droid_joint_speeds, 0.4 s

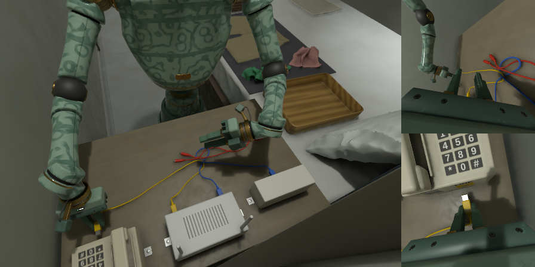R joints 45 26 -27 63 62 -87 25, 616 -324 42, 33 6 -94, 18 -98 0, 15. L joints 32 23 -32 89 120 -89 -136, 443 36 137, -12 -90 -42, 6 41 -91, 31. Torso joints 354. Base. Camera 799 -56 702, -57 12 -82, 17 98 2

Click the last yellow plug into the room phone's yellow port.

[0.11, -0.06, -0.01, -0.20, -0.02, 0.07, -0.11, 1.00, 0.00, 0.00, 0.00, 0.00, 0.00, 0.00, 0.00, 0.72, 0.000, 0.000, 0.000, 0.000]
